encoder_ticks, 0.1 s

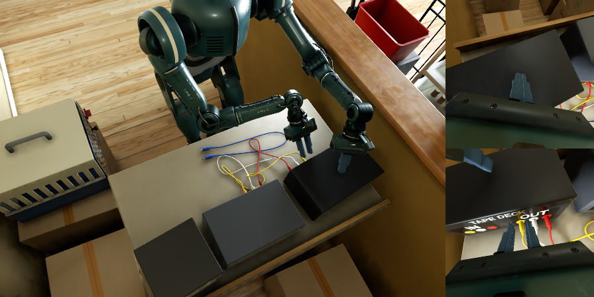R joints 40 -8 -58 81 -10 -88 62, 536 74 826, 70 -6 -71, -8 -100 0, 22. L joints 55 11 -32 65 43 -78 -16, 664 102 874, 41 -35 -84, -64 -77 0, 0. Torso joints 353. Base. Camera 745 -549 1834, -35 33 -88, 60 80 6
2498,1959,1385,2972,1935,1043,2756,22,2671,2179,1688,2784,2535,1162,1871,0,353,0,0,2048

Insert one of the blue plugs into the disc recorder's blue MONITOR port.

2510,1954,1396,2991,1940,1014,2741,22,2689,2179,1692,2790,2539,1137,1878,0,353,0,0,2048
